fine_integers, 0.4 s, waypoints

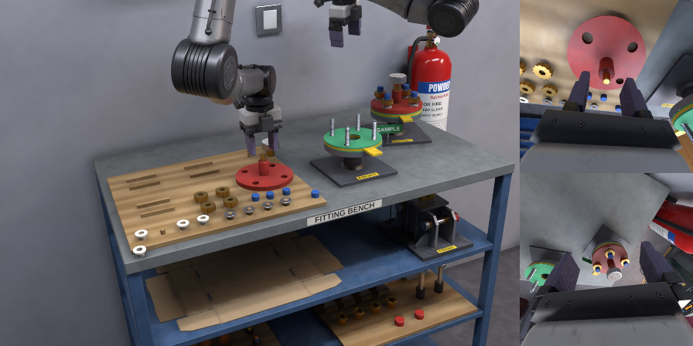R 417 -243 291, 10 -13 -99, 43 -89 16, 94. L 201 156 100, 0 0 -100, -7 -100 0, 48. Base. Camera -942 685 609, 83 -37 -42, -44 -90 -6
41680,-24254,29149,29132,6765,991,9400,20050,15604,9965,31394,-1066,27,4809,0,0,0

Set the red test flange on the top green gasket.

41684,-24265,29156,29131,6765,995,9400,19961,15550,4415,31398,-1066,18,4809,-1,-8,-2
